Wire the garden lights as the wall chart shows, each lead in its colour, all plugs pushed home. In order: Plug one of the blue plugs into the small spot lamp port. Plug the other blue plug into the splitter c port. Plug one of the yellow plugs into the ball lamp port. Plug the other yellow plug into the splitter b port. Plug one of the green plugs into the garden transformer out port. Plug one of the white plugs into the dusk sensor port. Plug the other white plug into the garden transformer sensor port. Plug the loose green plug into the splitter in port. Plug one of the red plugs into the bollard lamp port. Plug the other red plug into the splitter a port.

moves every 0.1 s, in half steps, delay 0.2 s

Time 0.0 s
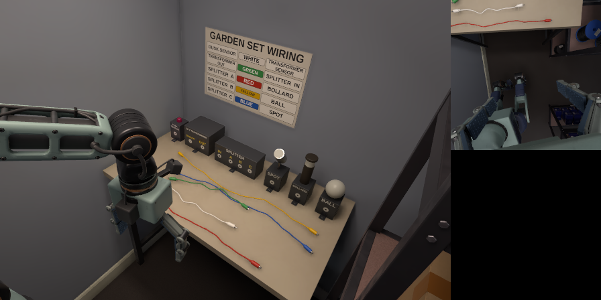C537 R466636339500600500592500460138e390548299

hold
B503499500
B512496500
B524493500
B536489500
B546486500
B553485499
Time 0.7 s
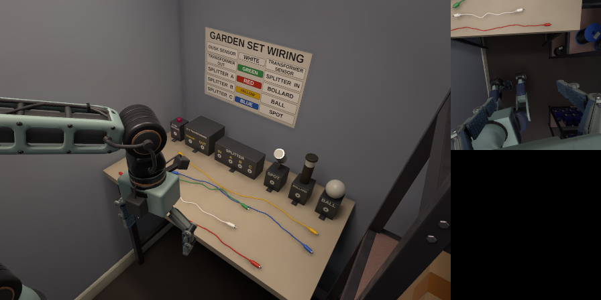C537 R471636344500600501592500460138e393548303

B558483499
B560482500
B560482500
B556484500
B550485500
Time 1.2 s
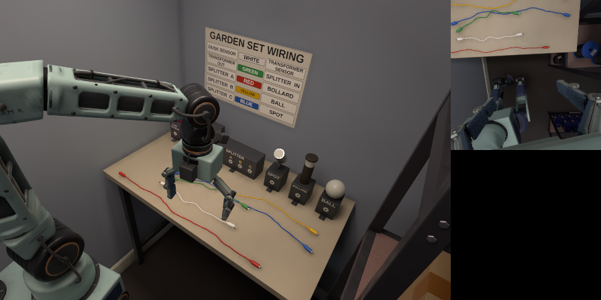C537 R492636369500600500592500460138e413548327

B544486500
B535489499
B524493499
B512497500
hold
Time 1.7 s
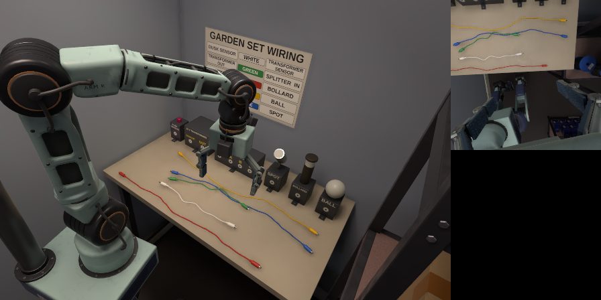C537 R509636389500600500591500460138e431548348

hold
hold
hold
hold
hold
R508506500500506500460
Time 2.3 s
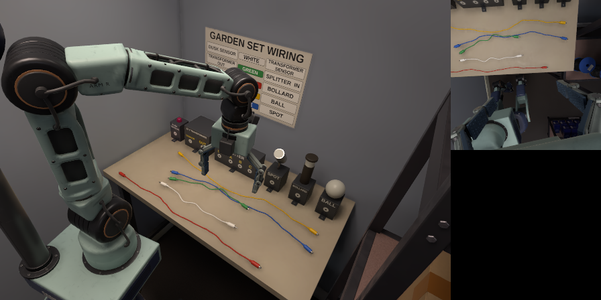C537 R509636390500600500591500460138e433548350

R517514501501512499460
R530526503503522497460
R538534501506530497460
R545538502506534497460
R545538502504536496460
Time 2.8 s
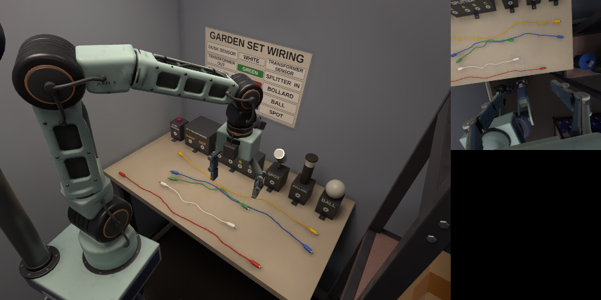C537 R514640390501600502586500448111e435548354

R545538502503538495460
R545538502505538493460
R545538502505536493472
R545538502503536495500
R545536502503536495500
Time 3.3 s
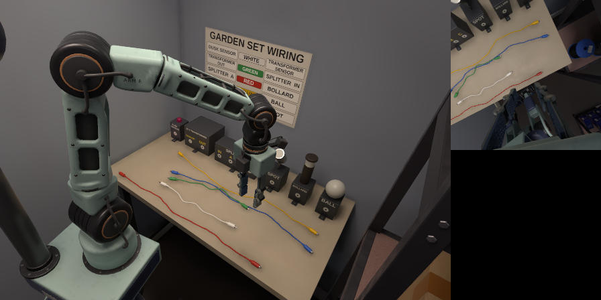C537 R527651391506600505562500422038e443548365

R545538502505538493500
R545538502503538492500
R544538504502536493500
R545538502502536493500
R545536502502536493500
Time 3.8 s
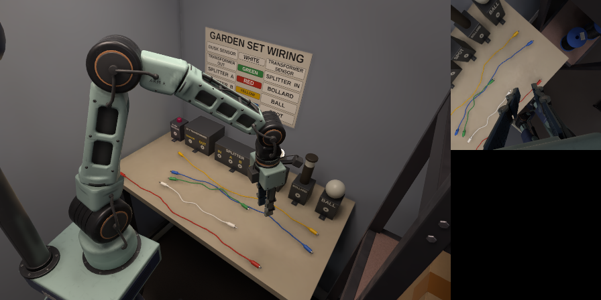C537 R539661391513599505531500405032e452551376

R544536501500536492500
R545538502499538493500
R545538502499538493500
R545538502499536493500
R545538502499536493500
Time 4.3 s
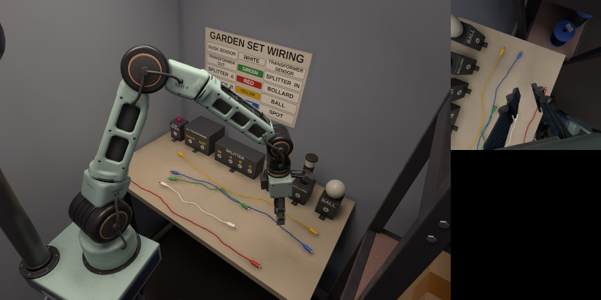C537 R552672392519598499496500400032e462557388

R545538502499536493500
R545538502499536493500
R544538501499538493500
R542538502497536494500
R544538504496538493500
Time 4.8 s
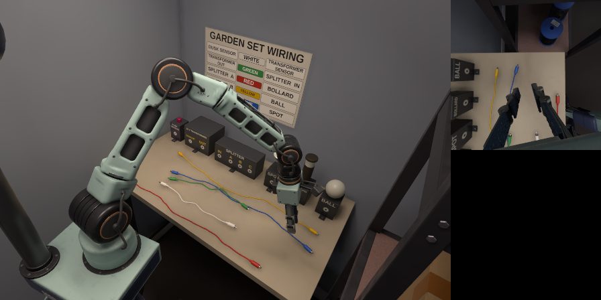C537 R564683392523597490461500408032e472568401

R545536502496536493500
R544536501497534494500
R543536499497532494500
R540534502496526496500
R528524502497516497500
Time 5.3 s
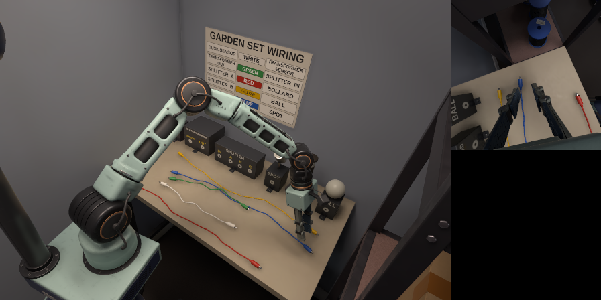C537 R577693393522595479432500427032e482585413

R515514502
R506504500501502499500
hold
R500500500
hold
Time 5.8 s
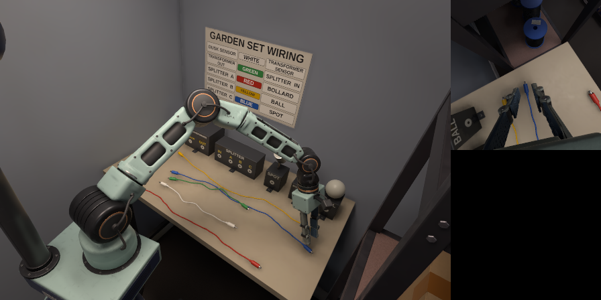C537 R582698393521595476424500435032e488595416

hold
R501506501
R500516503500502500500
R501532504499504499500e505526514
R501542507499506499500e506532516
R501542507e509528510
R501534501e508522506
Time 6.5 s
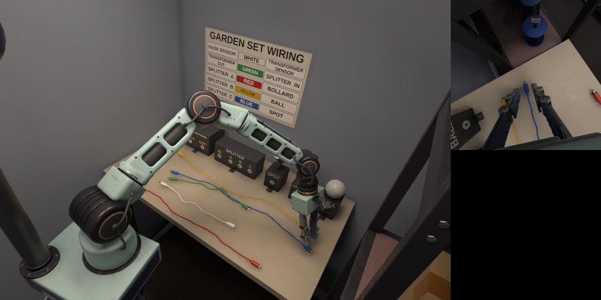C537 R582702393521595475423500436032e488597417

R500524500
R500514500
R500506500
hold
R500500500
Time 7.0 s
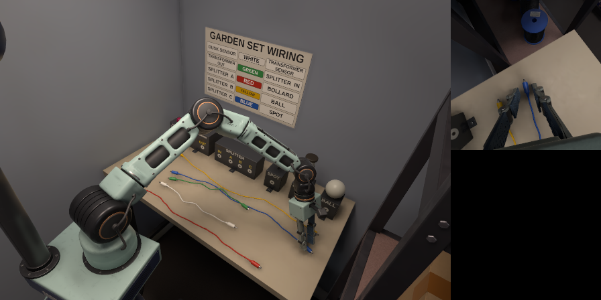C537 R582710394521594474422500438032e490603419

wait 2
R500504500
R500508500
R500510500
R500510500
R500510500
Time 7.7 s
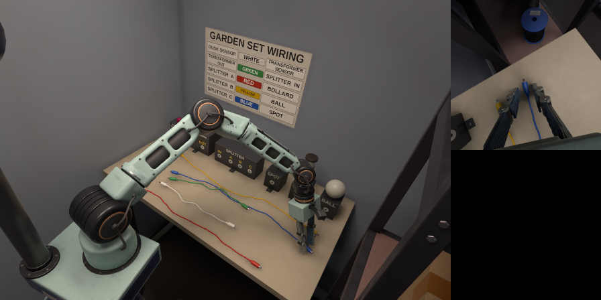C537 R582711394521594475422500438032e490603419

R500510500
hold
R500500500
hold
hold
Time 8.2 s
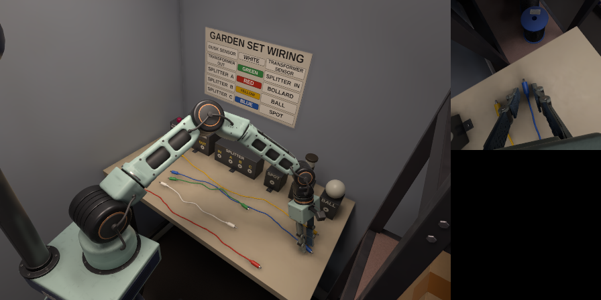C537 R582713394521594474422500438032e491604419

hold
hold
hold
R499500499500500500468
hold
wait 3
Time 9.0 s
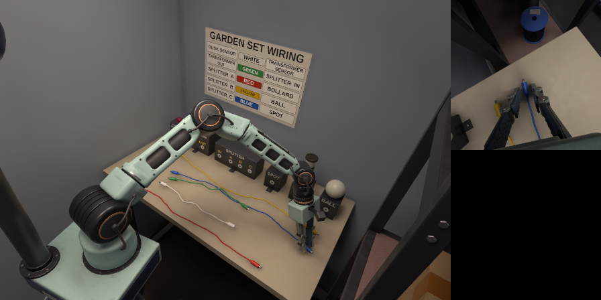C537 R582712394521594475422500438022e491604419

hold
hold
hold
R500492500
R500480500500496500500
R500464500500488500500
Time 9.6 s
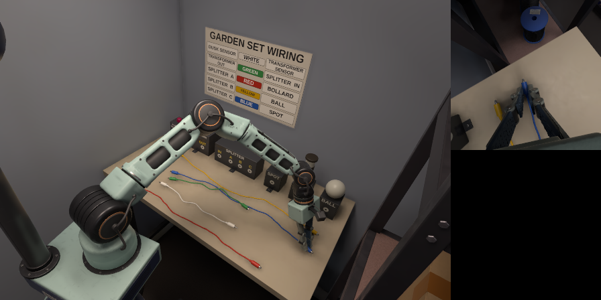C537 R582712394521594475422500438013e491604419

R500450500500482500500
R500444503500474500500
R497444505499468501500
R492446512499464501500
R488452519500464500500
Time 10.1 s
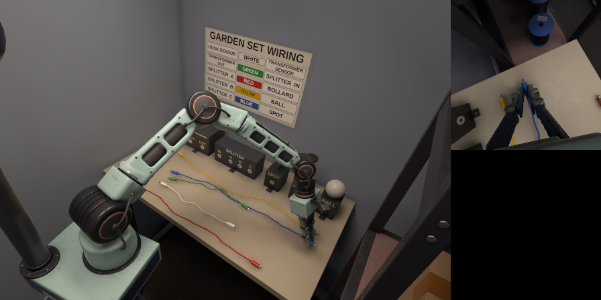C537 R582702394524594478431501427013e487595416

R481460530500464500500
R475472538499464501500
R472484544499464501500
R469496546501464501500
R469504546501464501500
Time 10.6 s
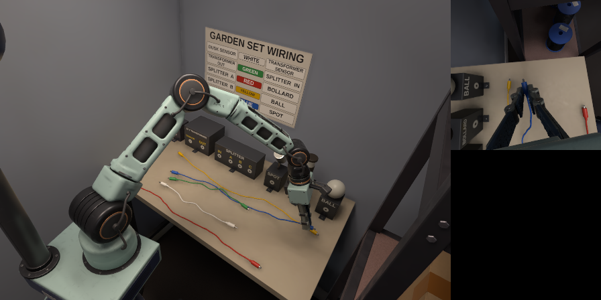C537 R578690401531594487460500408013e480581411

R471508548500464500500
R471510548500464500500
R468512548501464501500
R469512549501464501500
R471512548500464500500
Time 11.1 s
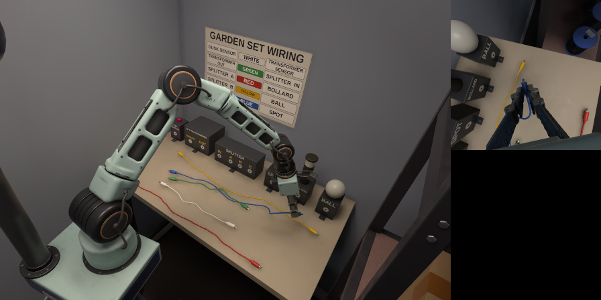C537 R569691414533594498494500400013e475574407

R469510546500464500500
R468512548500462500500
R469510546503464500500
R469512546501464501500
R471510548500464500500
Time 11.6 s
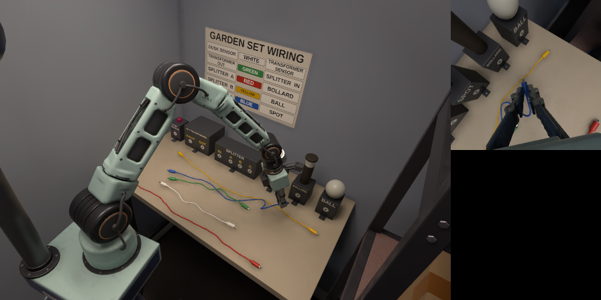C537 R561694427532594509529499404013e474571403

R472510549500464500500
R472514549500464500500
R476516551500464500500
R484516552501464501500
R492518551501466501500
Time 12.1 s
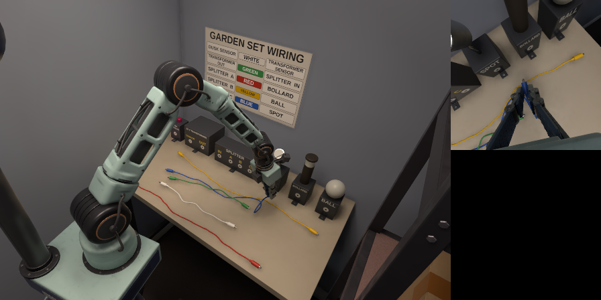C537 R553697441527594519559499420013e476570400

R500522548501472501500
R508522541501480499500
R511516528501488499500
R508508515
R505502506
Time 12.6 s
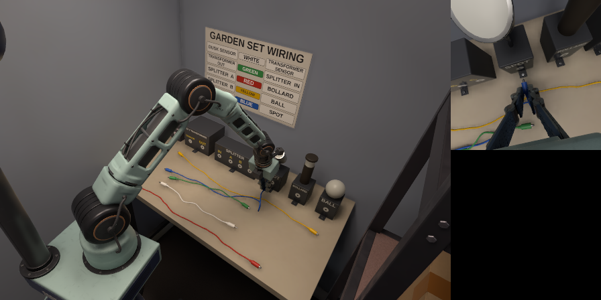C537 R551702454520594526580500439013e484576400

R501502501
hold
hold
hold
hold
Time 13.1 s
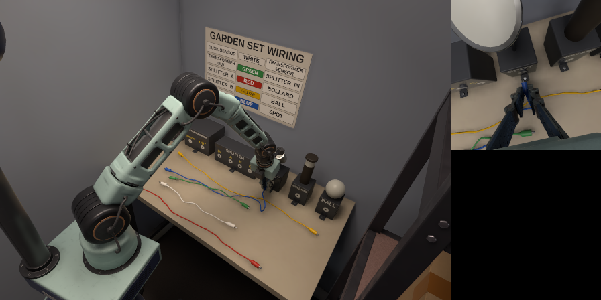C537 R552704456520594527581500441013e485578401

R504500502
R507500502
R507500505
R508498506
R507500507
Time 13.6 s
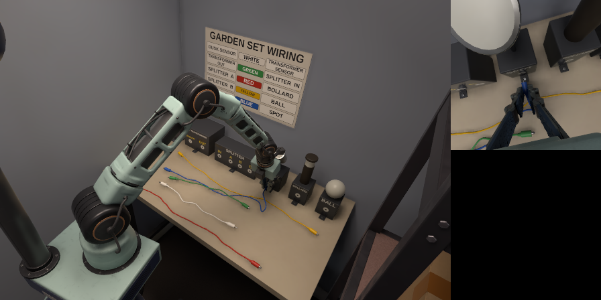C537 R553704456520594527581500441013e485578401

R505500509
R507500510
R507500507
R507500507503500500500
R505498509
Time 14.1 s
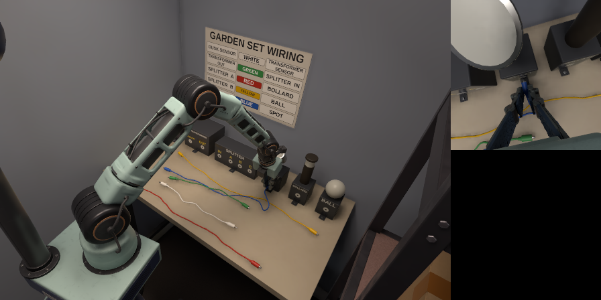C537 R555703458520594527581500441013e486580402

R508496512503500497500
R509494513
R509494510
R508496509503500497500
hold
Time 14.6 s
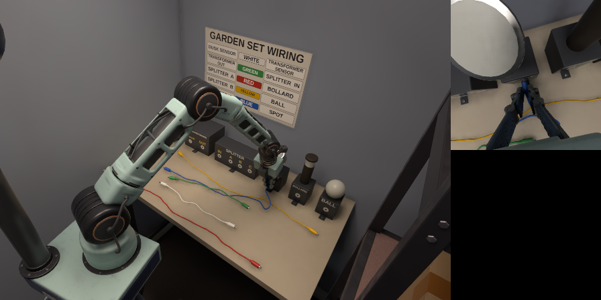C537 R556704460520594528581501441013e487581403

hold
hold
hold
R508496512
R511496515
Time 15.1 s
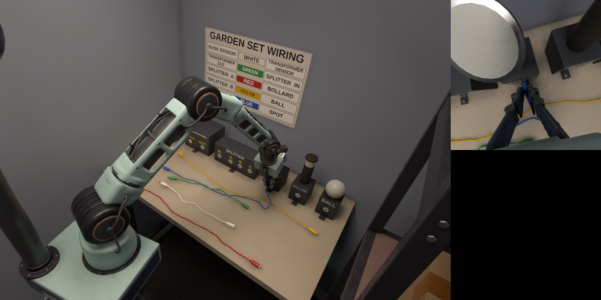C537 R556704460519594528581501441013e487581403

R512496516504500496500
R513496521
hold
hold
hold
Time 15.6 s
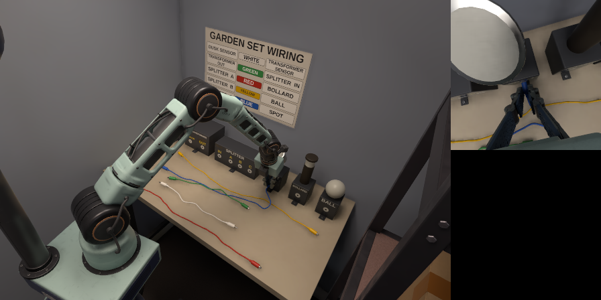C537 R557704461520594528581501441013e487581403

hold
hold
R504498507501500499500
R500500500500500500500
R499500499499500501500
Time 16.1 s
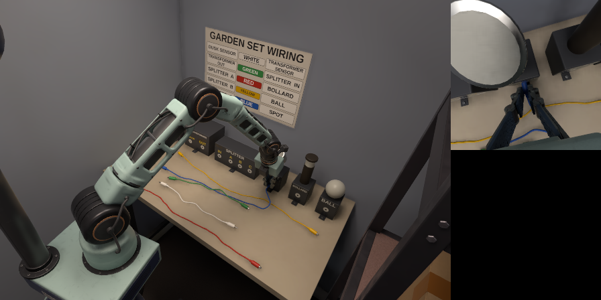C537 R557704461520594528581501441013e487581403

hold
R499500499
hold
R499500499500500500514
hold
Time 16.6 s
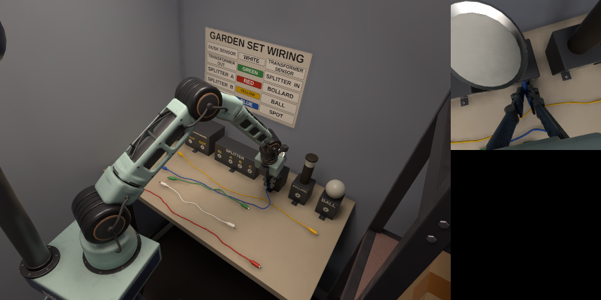C537 R557704461519594527581501441013e487581404

hold
hold
hold
hold
R497492497
R492482494500498500505
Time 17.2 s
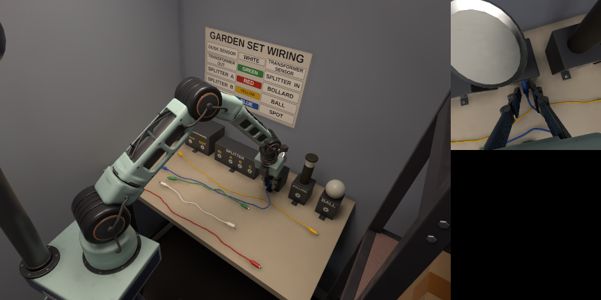C537 R557704461519594527581501441027e487581404

R476470494500490500500
R458466498499482501500
R433472506499472501500
R416484517499466501500
R408494523497464500500
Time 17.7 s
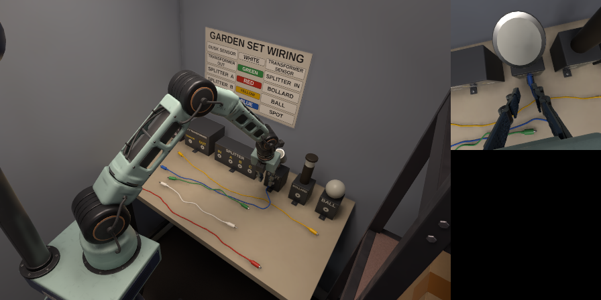C537 R550697460516594529586501449032e484576400

R407500525497462500500e473482500
R408502526499462501500
R406504528499464501500
R406504528499464501500
R406504528497462503500
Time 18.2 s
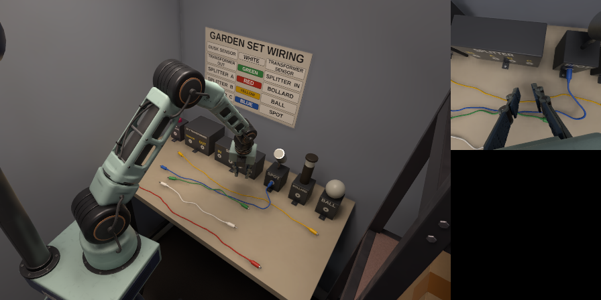C537 R524696466506595531598500482032e477569398

R408502526499464501500
R408502526499464501500
R408502526497464500500
R407504525497462500500
R408504526499464501500
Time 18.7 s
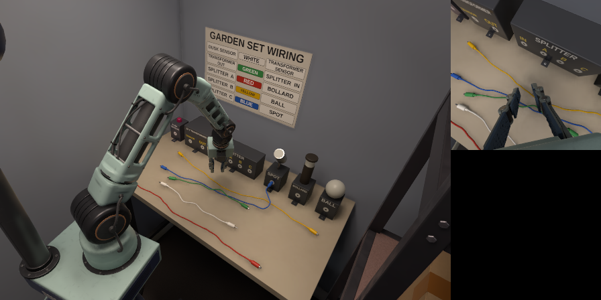C537 R498697473495595530599500517032e472567399

R408502526499464501500
R408502526499464499500
R408502526499464499500
R407504525499462501500
R408504526499464501500
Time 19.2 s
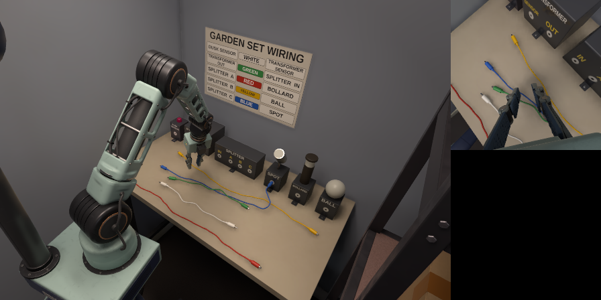C537 R473697480487596525587499550032e466567403

R408502526500464500500
R409502525499464499500
R424502523499468499500
R438502518500474500500
R464500511500486500500
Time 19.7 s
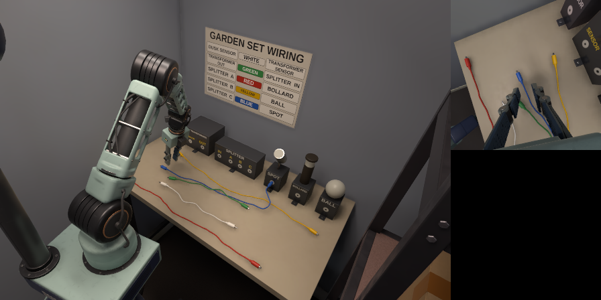C537 R448698487480596517564500577032e461569411

R480500505500494500500
R491500502
hold
R500500500
hold
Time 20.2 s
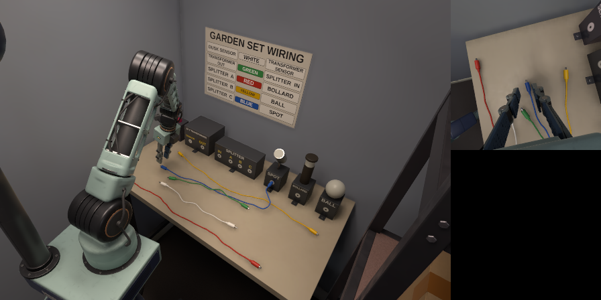C537 R440698489479597515556500583032e458571414

hold
R501508501500498500500
R501518501
R503534503500498500500
R505546503
R505548503501498501500
R503540503
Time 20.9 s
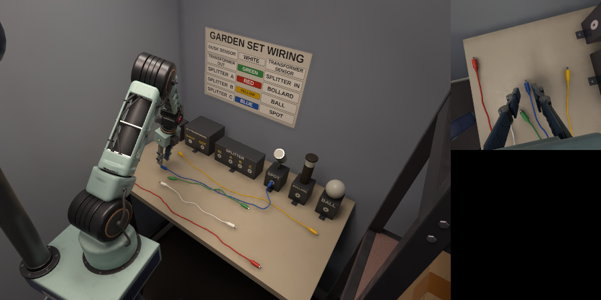C537 R440702490478597515555500583032e459573416

R501528501
R500518500
hold
hold
hold
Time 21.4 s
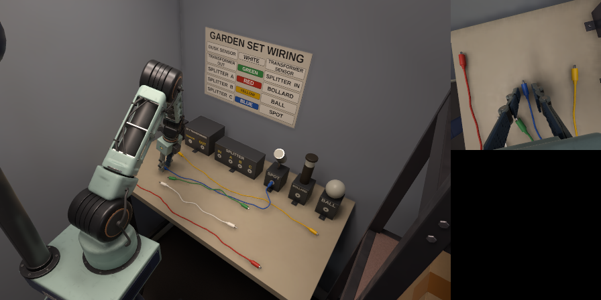C537 R441712490477596515555500584032e462579421

R501500499500500500468
hold
hold
hold
hold
hold
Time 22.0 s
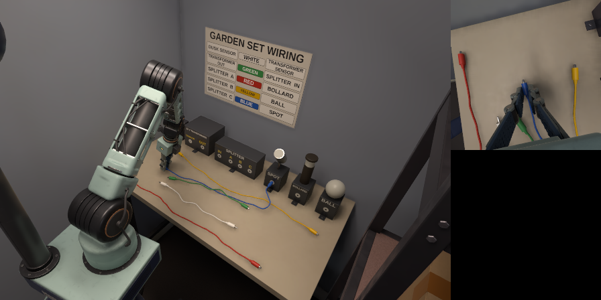C537 R441712490478596515555500584014e462579421

hold
hold
R500492500
R500478500500504500500
R507458496500512500500
R519444494500520500500
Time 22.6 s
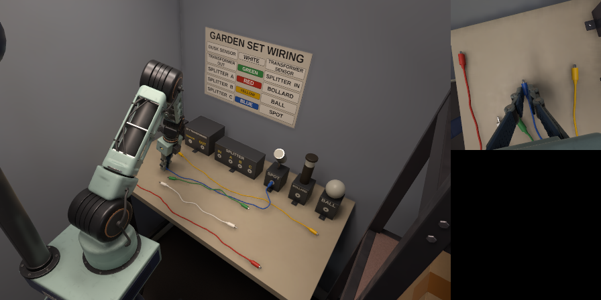C537 R441711490478596515555500584013e462579421

R539446489499528501500
R555462483499534501500e492468467
R566478481500536500500
R570490480499536499500
R573498480499538499500
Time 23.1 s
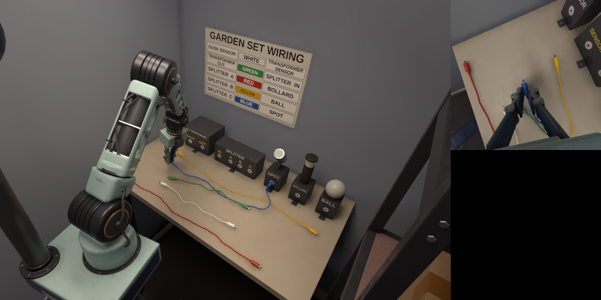C537 R449699488481596519571500570013e459570412

R572500478500538500500
R572500478500538500500
R573500477500538500500
R572500478500536500500
R575500479499538499500
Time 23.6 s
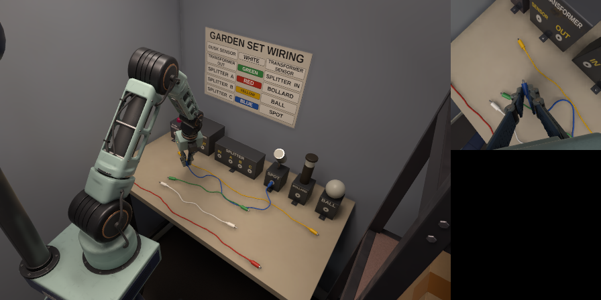C537 R469698482489596524592500540013e461566406

R573502480499538499500
R572502478501538499500
R573500477501538499500
R572500478500538500500
R573500480500538500500
